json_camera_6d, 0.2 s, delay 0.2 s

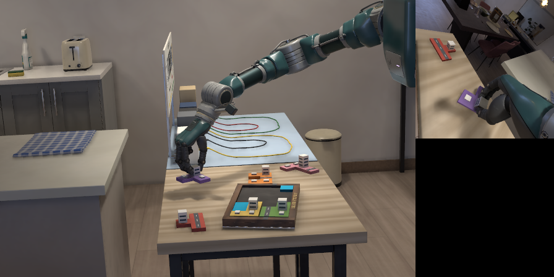R -41 85 1888, 7 97 23, -85 18 -50, 17, tips 15 27 125, 24 59 126, 7 60 125, -10 42 56, -22 41 51. Base. Camera 604, -5 -97 -24
{"arm": {"position": [-0.041, 0.085, 1.888], "rotation": [0.523, 0.166, -0.836, -0.850, 0.178, -0.496], "gripper": 0.017, "thumb": [0.015, 0.027, 0.125], "index": [0.024, 0.059, 0.126], "middle": [0.007, 0.060, 0.125], "ring": [-0.010, 0.042, 0.056], "little": [-0.022, 0.041, 0.051]}, "base": [0.000, 0.000, 0.000]}

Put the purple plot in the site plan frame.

{"arm": {"position": [-0.014, 0.086, 1.860], "rotation": [0.849, 0.059, -0.525, -0.523, 0.234, -0.819], "gripper": 0.003, "thumb": [0.016, 0.041, 0.122], "index": [0.023, 0.052, 0.124], "middle": [0.006, 0.054, 0.123], "ring": [-0.010, 0.043, 0.056], "little": [-0.022, 0.042, 0.050]}, "base": [0.000, 0.000, 0.000]}
